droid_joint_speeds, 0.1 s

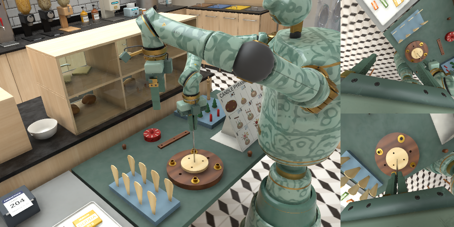R joints 99 7 -101 93 -114 94 -61, 422 30 225, -1 2 -100, -89 -46 0, 5. L joints 135 38 -113 78 162 -123 79, 508 266 479, 0 0 -100, 0 -100 0, 110. Torso joints 369. Base. Camera 374 1056 853, 12 -87 -48, -99 -9 -7

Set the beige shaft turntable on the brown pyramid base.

[0.00, 0.01, 0.00, 0.00, 0.00, -0.01, -0.01, 1.00, 0.00, -0.01, 0.00, -0.01, 0.00, 0.00, 0.00, 0.00, 0.000, 0.000, 0.000, 0.00]
